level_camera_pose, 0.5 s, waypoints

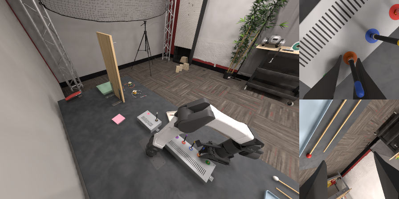R 600 479 -34, 59 67 45, -15 -46 87, 75. L 278 592 243, -26 96 9, 26 -2 97, 24. Camera 656, 0 64 77, 100 0 0
R650620242559567545485454587075 L569648311474596509526498597024

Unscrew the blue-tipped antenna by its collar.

L569648311490596528594499535023
